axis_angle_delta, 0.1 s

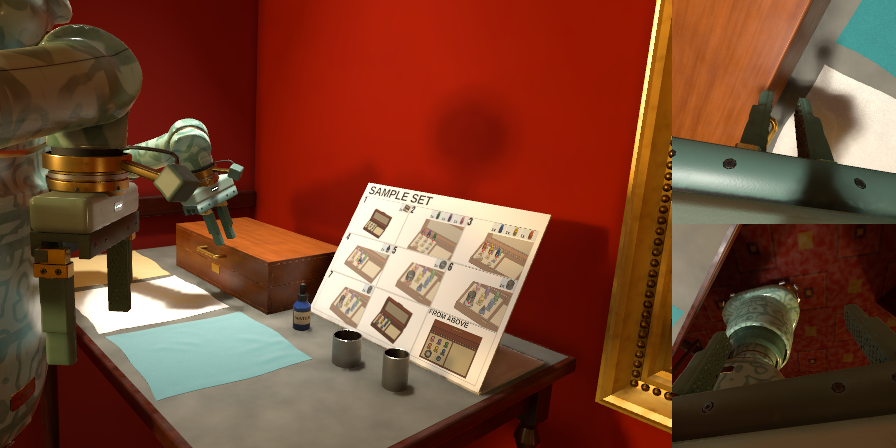R 352 -213 1009, 0 0 -100, 0 -100 0, 110. L 343 445 941, 31 13 -94, -55 -78 -29, 23. Base. Camera 557 -681 1200, 2 98 -19, 100 -1 5

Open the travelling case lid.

right position: 0.0 0.0 0.0; rotation: -0.64 -0.77 0.00 0.1
left position: -3.6 3.2 -1.0; rotation: 0.57 0.36 -0.74 8.1
base: 0.0 0.0 0.0
